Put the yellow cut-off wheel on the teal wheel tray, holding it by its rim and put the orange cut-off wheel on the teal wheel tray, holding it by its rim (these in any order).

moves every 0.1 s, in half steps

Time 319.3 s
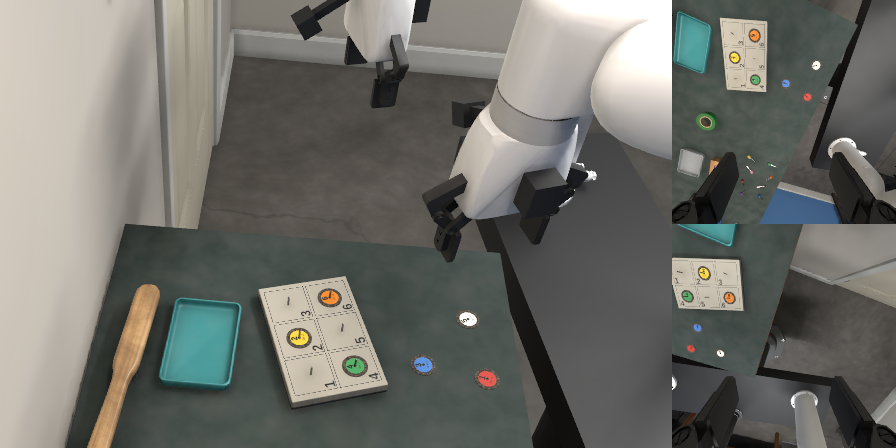C544 R523660482498600497469502595089e609601548 L549652406498600503594501534089e646601358

R500500500500500500492
R494506494499498502500
R483518482498498508486
R469534465496496513500
R459546451494494517492
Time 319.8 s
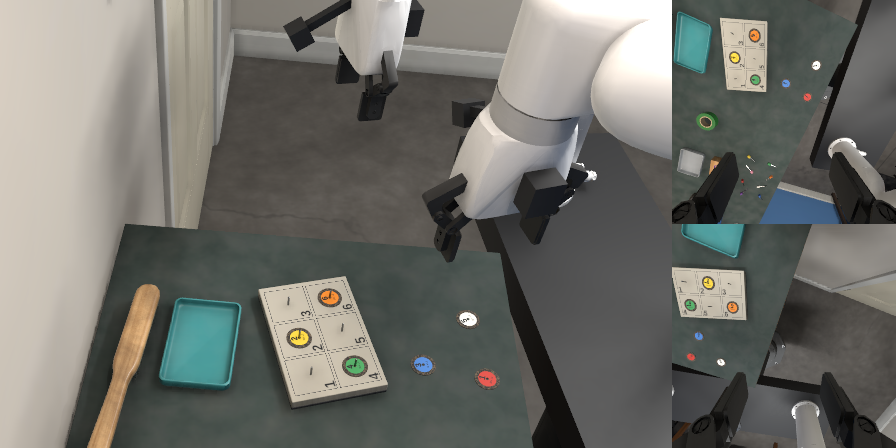C544 R519664478493600495467502594071e609600547 L550652406498600503594501534089e646601358

R450558440491490522500
R444568432489488528492
R447572430486486531500
R452574428486484531491
R459574430485482533500
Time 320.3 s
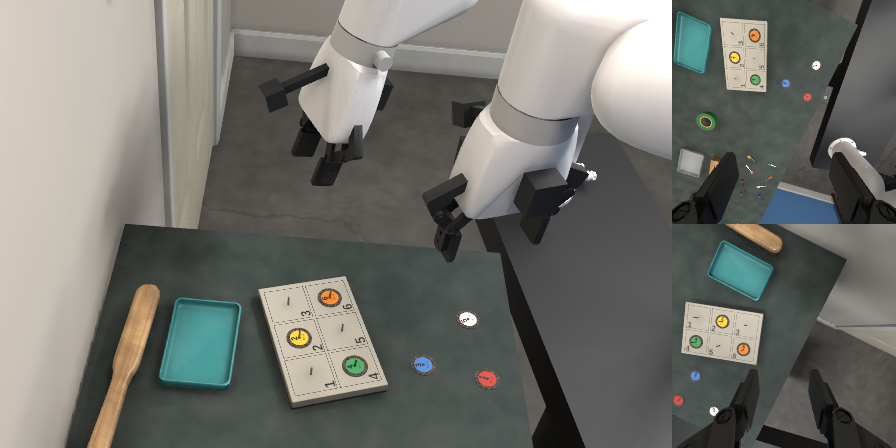C544 R506681462473595485456502590051e604600538 L550652406498600503594501534089e646601358

R469572433483482532492
R480568437481480532500
R489562442481480532500
R500560448482480530500
R511554453480480529500
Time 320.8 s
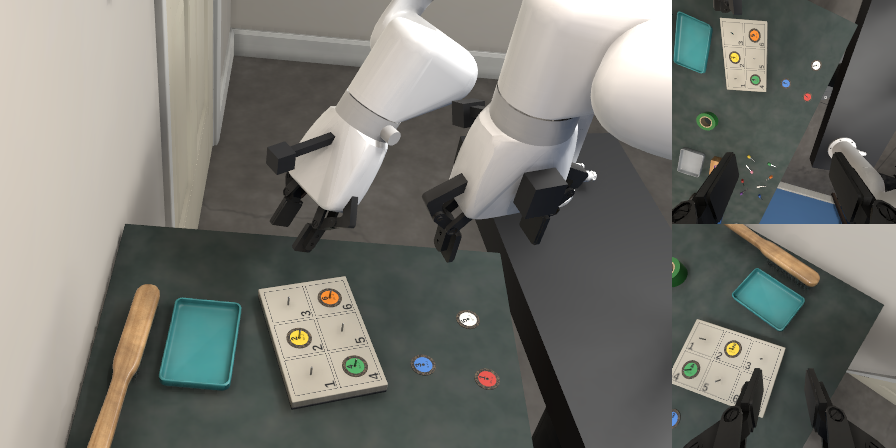C544 R503696448455583467442501582044e598600526 L550652406498600503594501534089e646601358

R520546462481480527500
R529542469479478527500
R535532478479480525500
R542530482480482523500
R542518486481484519500e476514465
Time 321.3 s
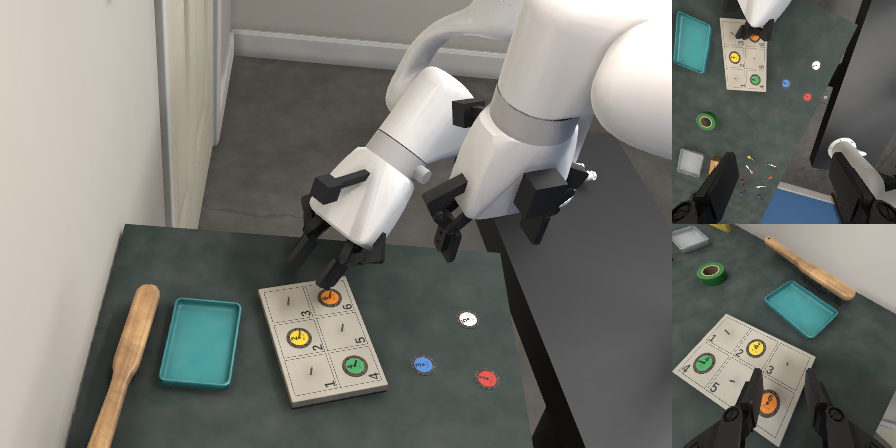C544 R510704441446566447430500571044e593603516 L550652406498600503594501534089e646601358

R535514495484488516500
R527506500486492510500
R523504499491494508500
R512502502494496504500
R507504498
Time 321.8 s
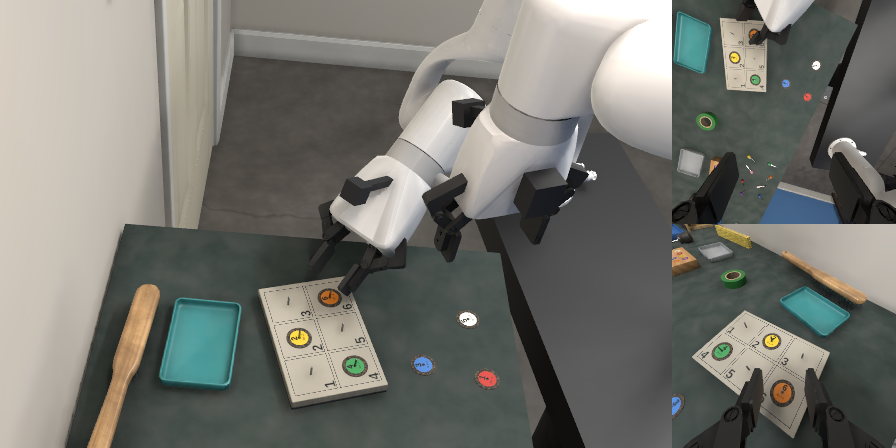C544 R516706441445558439426500567044e590605512 L550652406498600503594501534089e646601358

hold
hold
hold
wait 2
R500514500
R502526501
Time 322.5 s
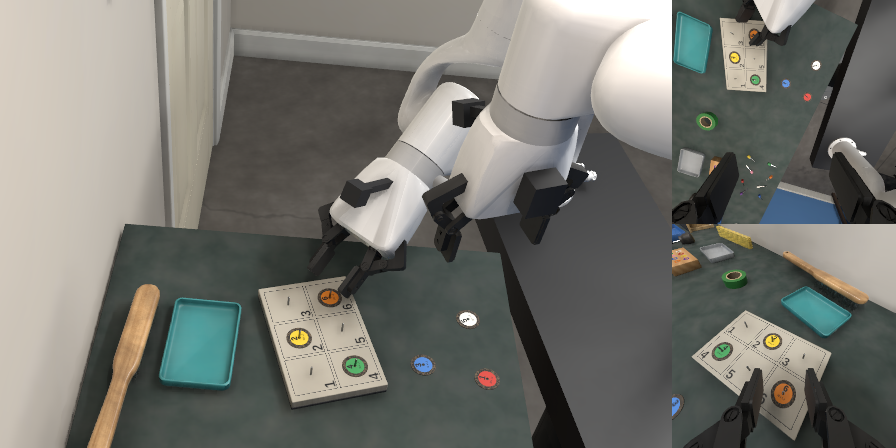C544 R516707441445558439426500567044e589605511 L550652406498600503594501534089e646601358

R502532501
R500522500
R500516500
R500510500
hold
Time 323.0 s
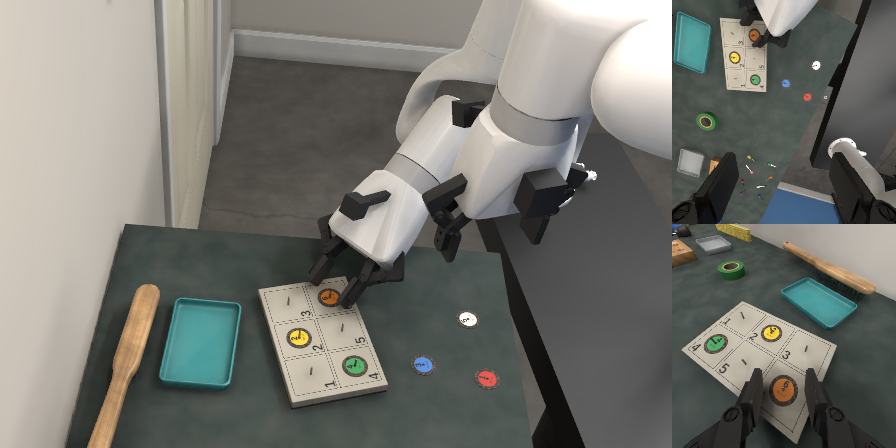C544 R516712441445558439426500567044e586608506 L549652406498600503594501534089e646601358

R500502500
hold
R500502500500500500484
hold
hold
hold
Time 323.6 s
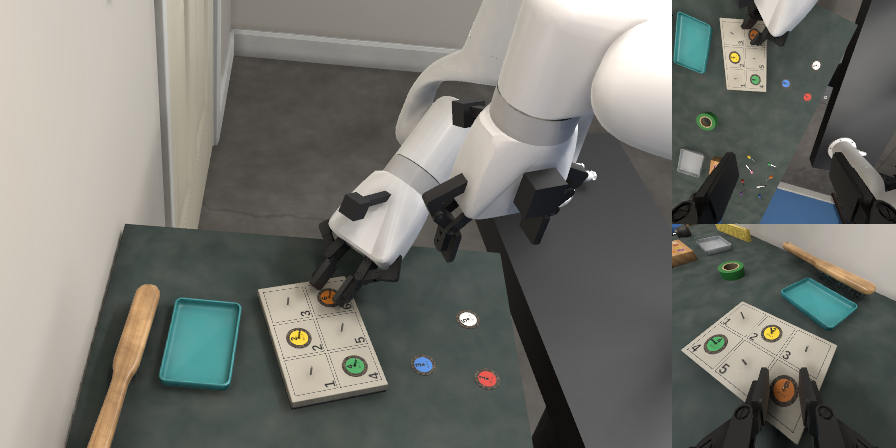C544 R516712441445557439426500567031e585608505 L550652406498600503594501534089e646601358

R500500500
R500494500500500500496
R502488501
R500480500
R500474500
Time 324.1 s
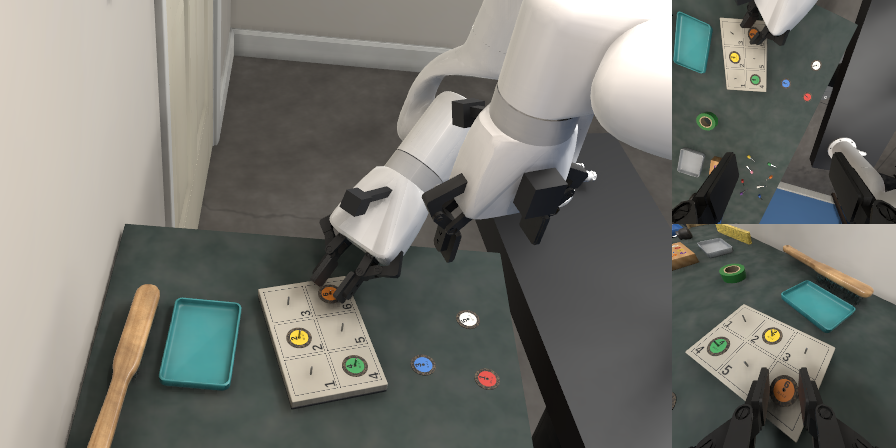C544 R516709441445557439426500567031e587607507 L549652406498600503594501534089e646601358

R500468500
R500472500
hold
R500496500
hold
hold
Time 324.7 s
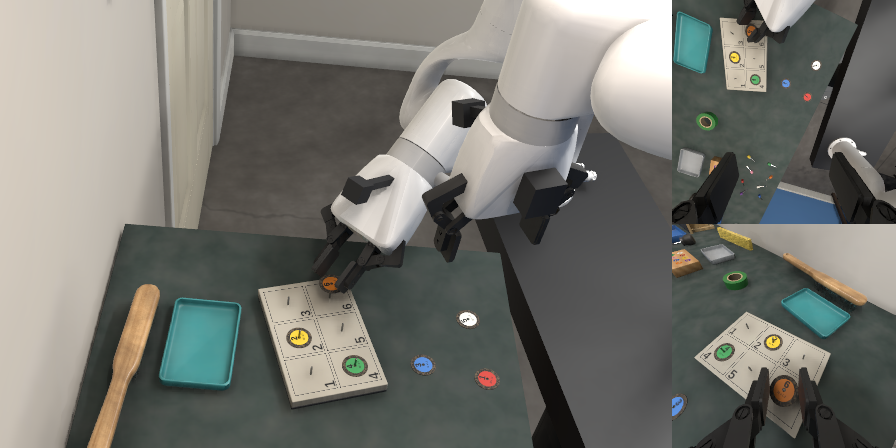C544 R516705441445557439426500567031e590605512 L549652406498600503594501534089e646601358

R490498493500498500500
R478496484
R462494475500496500500
R453492470500494500500
R439492461500494500500
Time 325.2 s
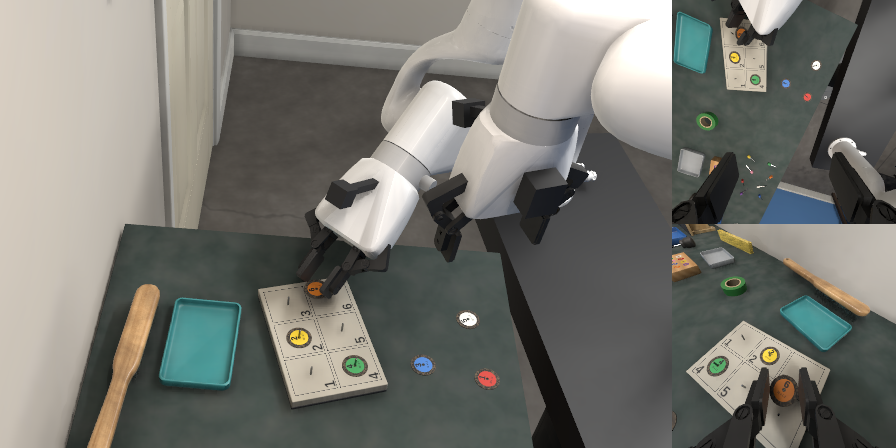C544 R510704437447557438424500565031e586606510 L549652406498600503594501534089e646601358

R429492454500492500500
R419496445500490500500
R412498442500490500500
R410502441501490498500
R413506443500490500500
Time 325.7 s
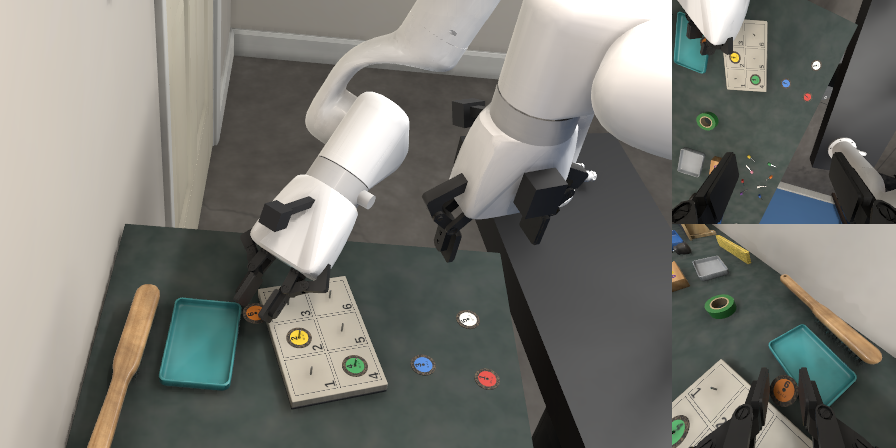C544 R491703424451558435420500560031e573614506 L550652406498600503594501534089e646602358

R421516451498492499500
R438528459498492499500
R456536473
R474540483
R492538493
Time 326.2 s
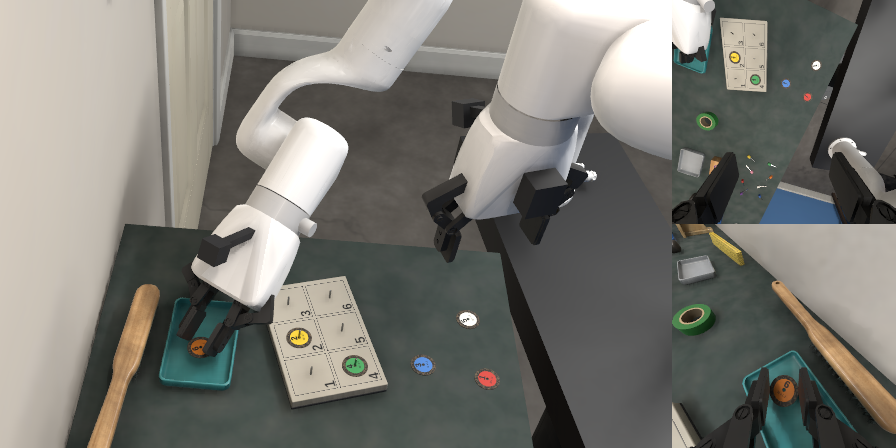C544 R477710415455557432417500556031e558626505 L550652406498600503594501534089e646602358

R497530497
R500518500
R501510498500500500510
R501506498500500500507
hold
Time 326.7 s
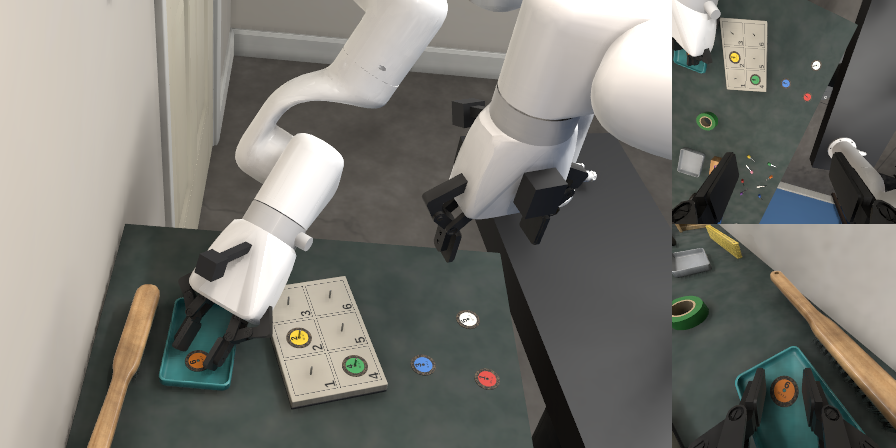C544 R476714415455557432417500555040e557629502 L549652406498600503594501534089e646601358

hold
hold
hold
R502486501
R502470501500500500506
R508452502e521470513
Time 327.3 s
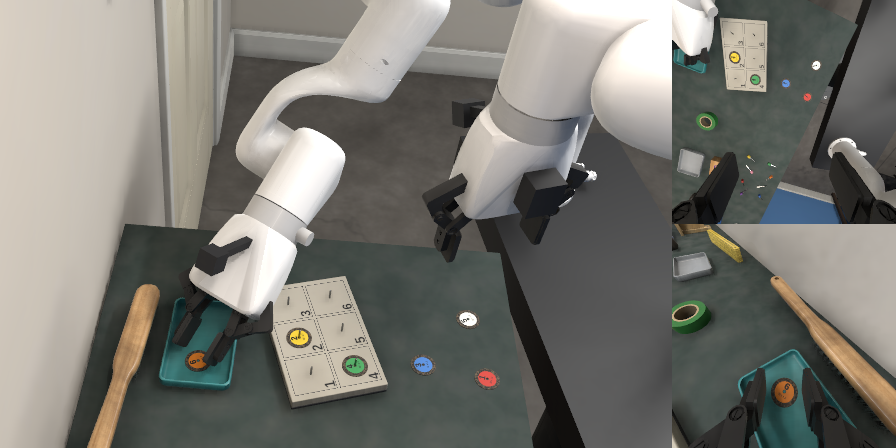C544 R476711415454557432417500556042e558627503 L550652406498600503594501534089e646601358

R519446506502502501500e534460513
R544444512500504500500
R568450518500506500500
R586470526500508500500
R591484525500508500500
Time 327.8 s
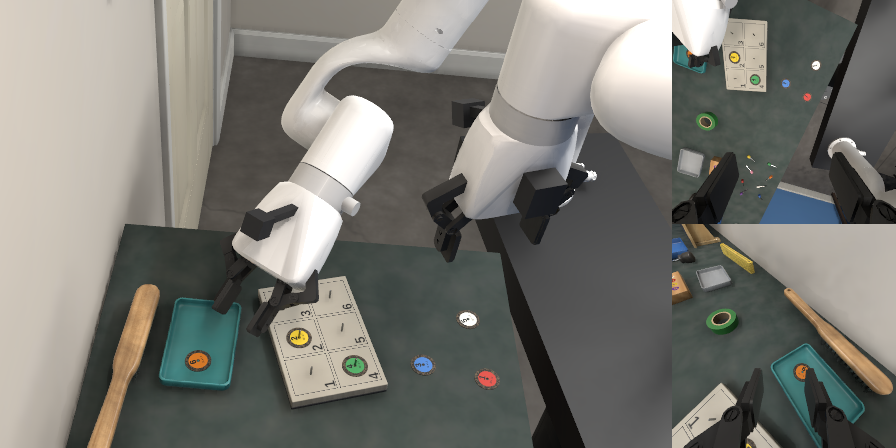C544 R490700418452557433419500559044e571615505 L549652406498600503594501534089e646601358

R586502528500508500500
R572510523
R558520517502506501500
R542524513
R527522509499504502500
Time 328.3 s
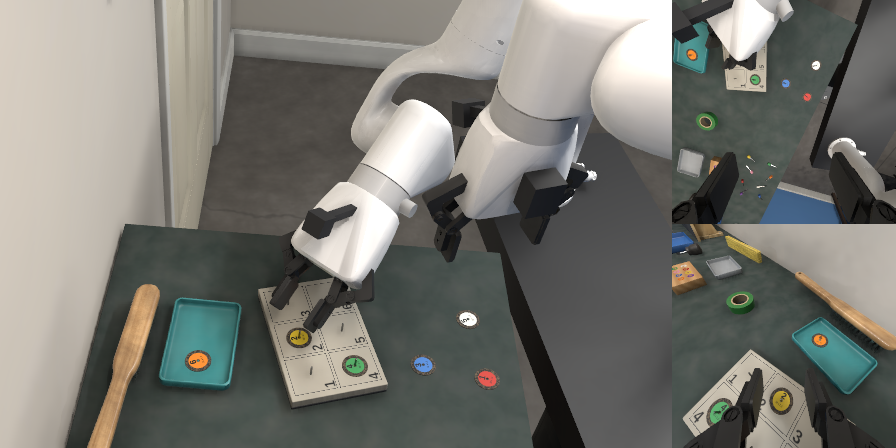C544 R505703423449557436422500562044e583610504 L550652406498600503594501534089e646601358

R515522507
R506516502
hold
R501502498
hold
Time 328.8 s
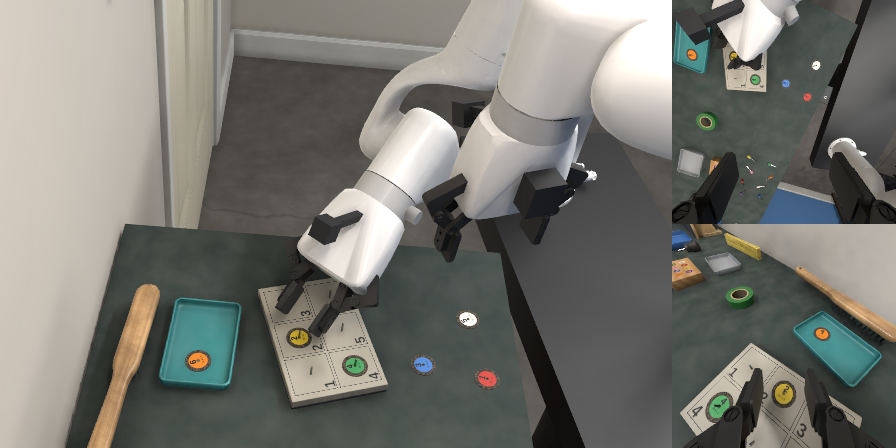C544 R507705424448556436422500563044e584611502 L550652406498600503594501534089e646601358

hold
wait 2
R499516502
R501528503
R501534503
R500522500
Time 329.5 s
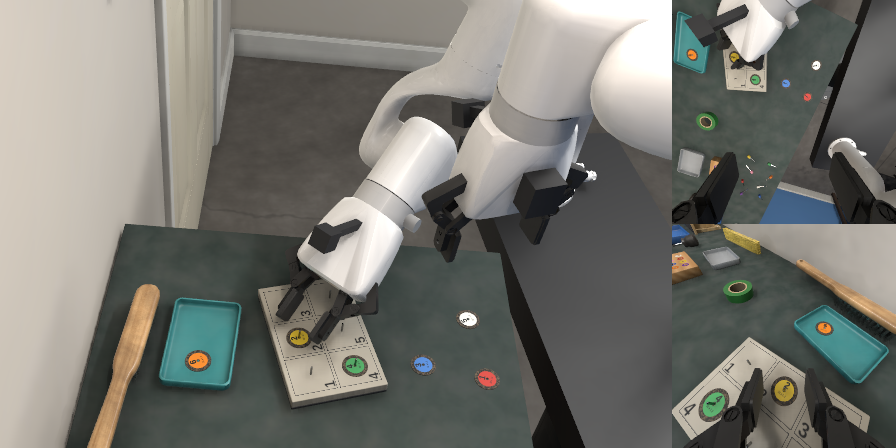C544 R507710424448557436422500563044e582613499 L550652406498600503594501534089e646601358

R500516500
R500510500
hold
R500502500
R500502500
R500502500500500500484
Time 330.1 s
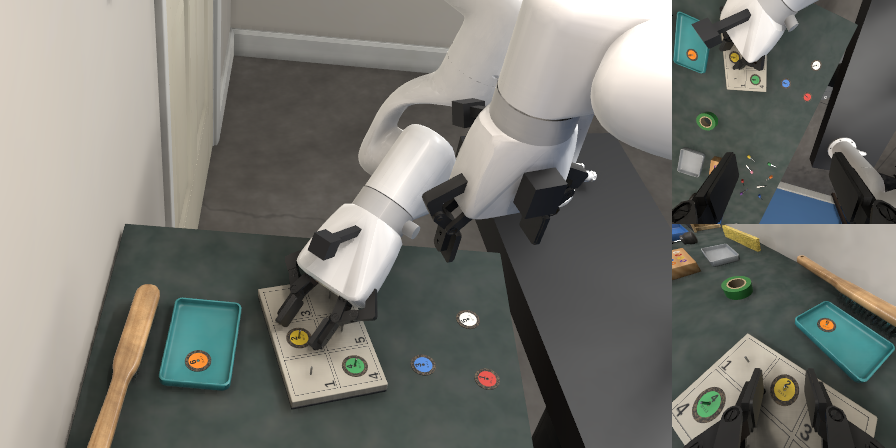C544 R507712424448556436422500563044e581614498 L549652406498600503594501534089e646601358

hold
hold
hold
hold
hold
R500500500503500499496
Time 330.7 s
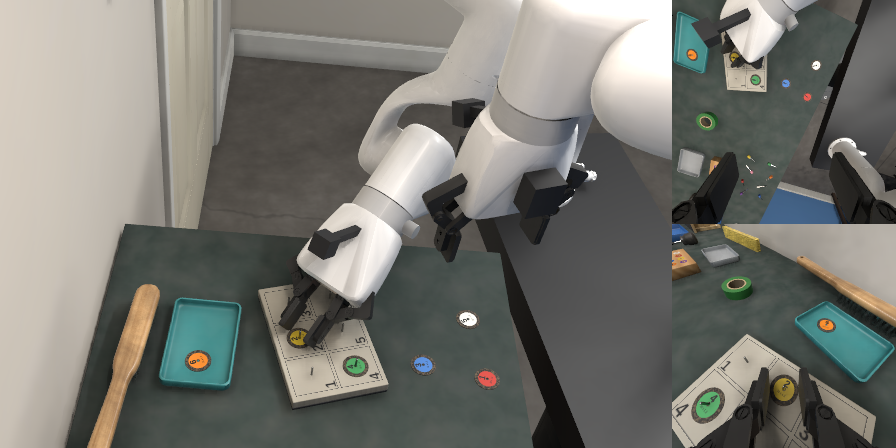C544 R507712424448556436422500563031e581614498 L550652406498600503594501534089e646601358

R500496500
R500490500500500500500
R500482500
R500474500
R500468500
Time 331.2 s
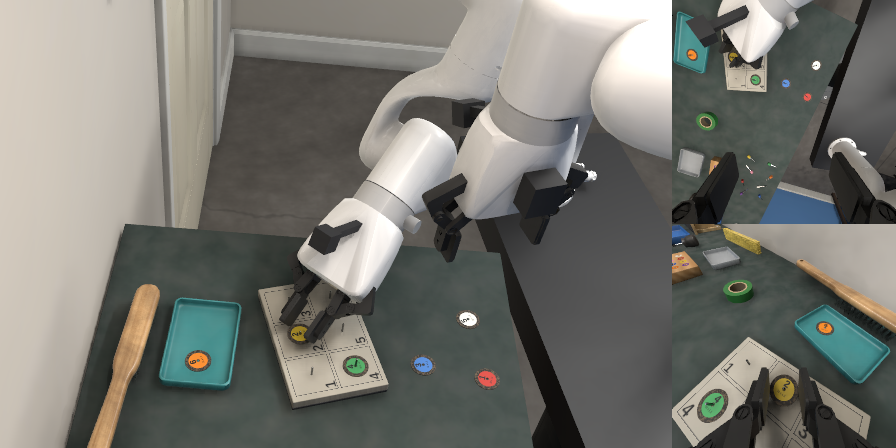C544 R507709424448556436422500563031e582612500 L549652406498600503594501534089e646601358

R500472500
R500484500
hold
hold
R487496502
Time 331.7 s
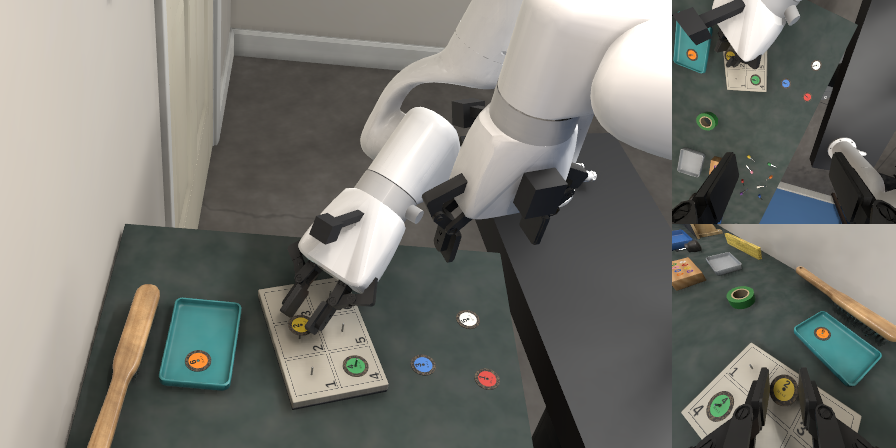C544 R507705424448557436422500563031e584610502 L549652406498600503594501534089e646601358

R470492503
R449490507500498500500
R437490507
R421494510501496498500
R408498510e440528510
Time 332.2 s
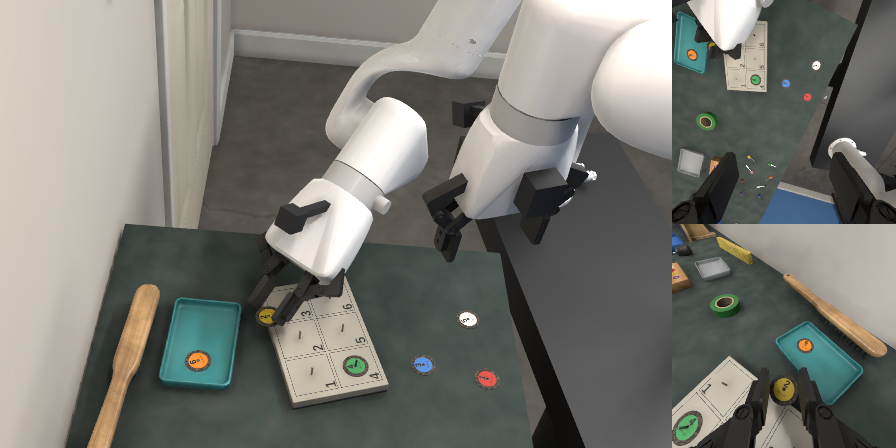C544 R495703425449556435422500562031e577612504 L550652406498600503594501534089e646602358

R406510512500496500500
R415524510500496500500
R441540508500496500500
R465546505
R489544501
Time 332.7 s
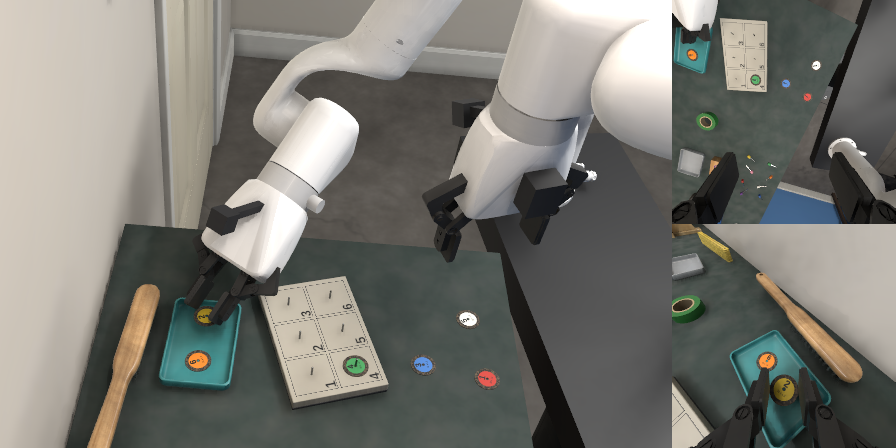C544 R477710428451557434420500560031e563622505 L550652406498600503594501534089e646602358

R496532499
R497518501
R500512500500500500510
R500504500500500500507
hold
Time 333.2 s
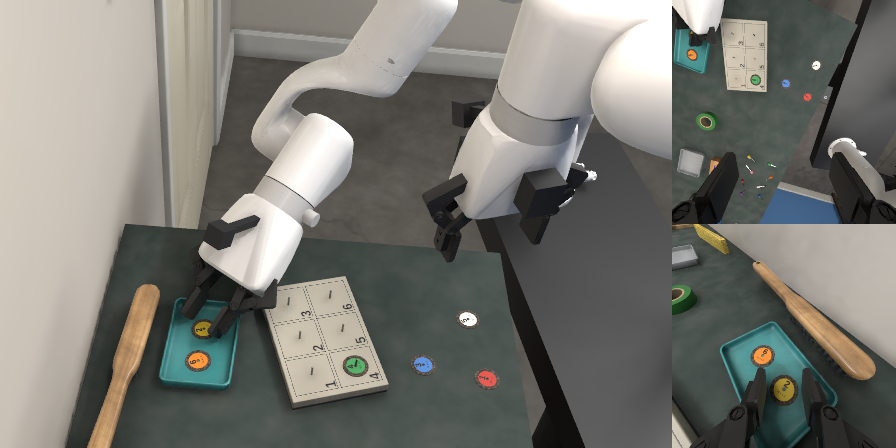C544 R477714427451557434420500560039e561625503 L549652406498600503594501534089e646601358

R500500500
hold
hold
R500486500
R502470501500500500506
R503448505503500499500
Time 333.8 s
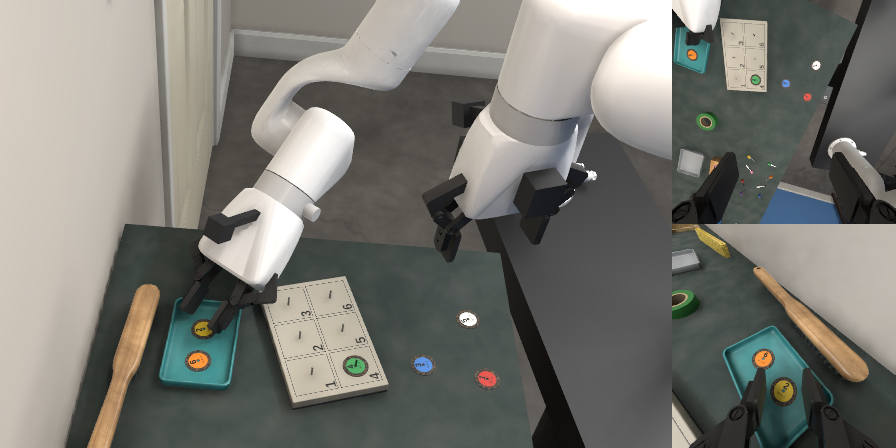C544 R477711428450557434420500560041e561623504 L550652406498600503594501534089e646601358

R508438509506500496540
R513422519506500494540
R521416526506500494537e530452569
R525422533508500494500e530460562
R527434534508498494500
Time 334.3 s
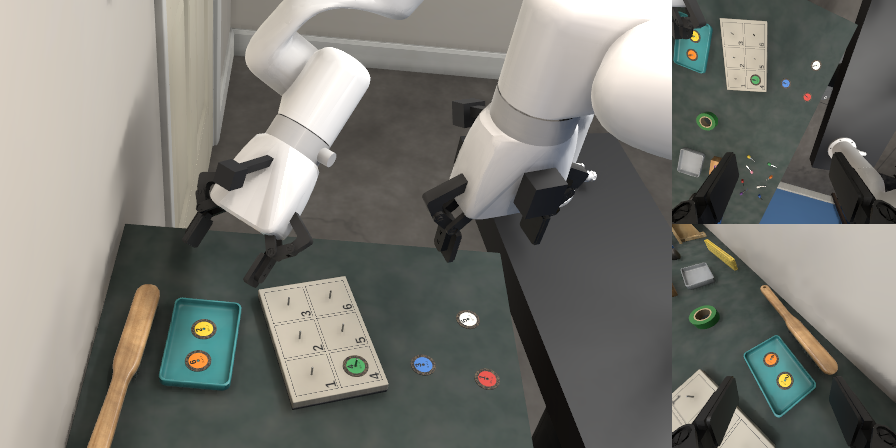C544 R481692432452561437420500560089e568613517 L550652406498600503594501534089e646601358

R521456532508500494500
R518474529
R511490518
hold
hold
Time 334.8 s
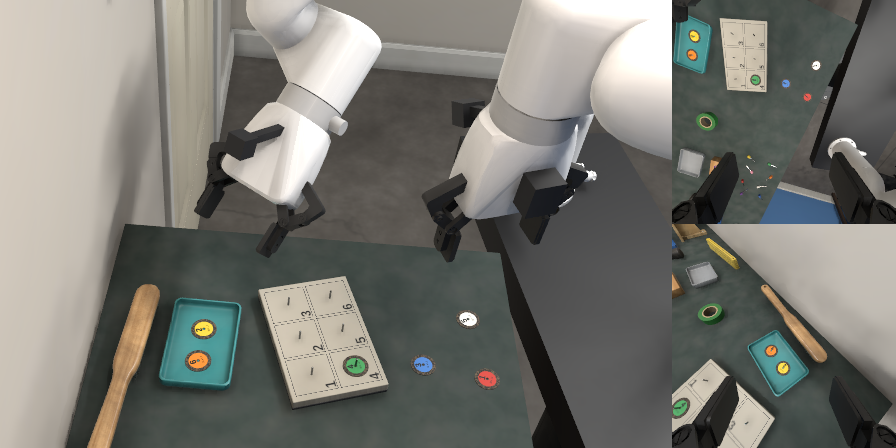C544 R484687437454564439420500560089e573609519 L549652406498600503594501534089e646601358

R503502499
hold
hold
hold
hold
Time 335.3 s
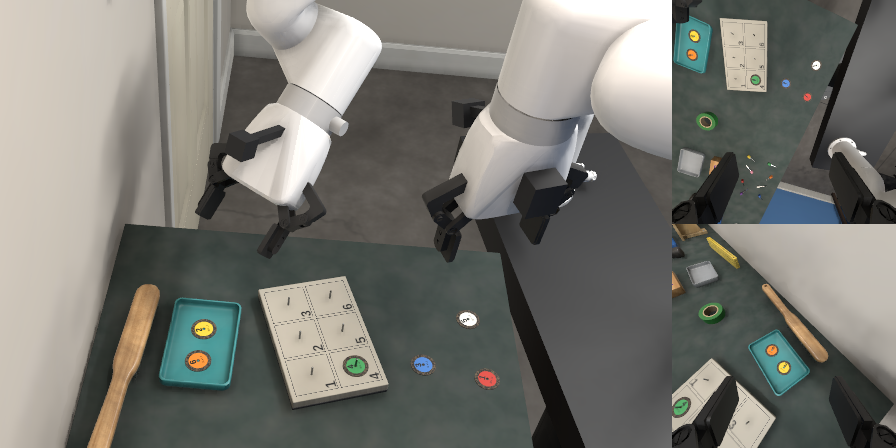C544 R484687437454564439420500560089e573609519 L549652406498600503594501534089e646601358

hold
hold
hold
hold
hold
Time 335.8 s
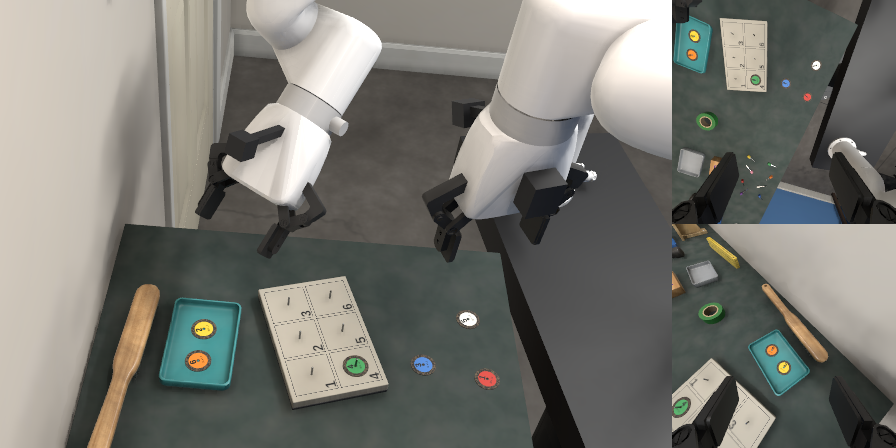C544 R484687437454564439420500560089e573609519 L550652406498600503594501534089e646601358

done
